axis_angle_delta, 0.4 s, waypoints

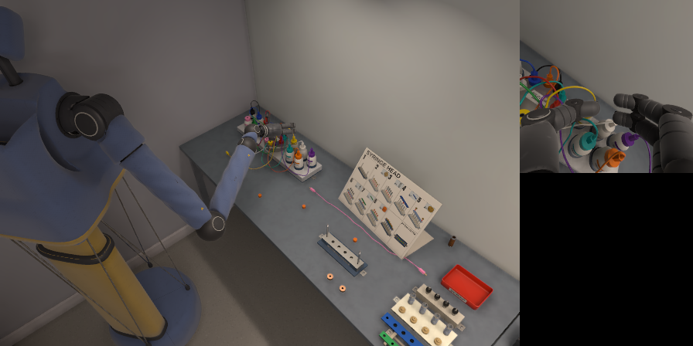R 695 -764 227, 72 -51 -48, -30 -84 46, 19, tips 0 -21 159, 15 20 160, -15 21 160. Base. Camera -769 -1079 1402, 67 23 -70, 23 -97 -10

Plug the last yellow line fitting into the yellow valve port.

position: -2.5 2.1 0.9; rotation: -0.47 0.82 0.33 30.2; gripper: 1.9; thumb: 0.0 0.0 0.0; index: 0.0 -0.1 0.0; middle: 0.0 0.0 0.0
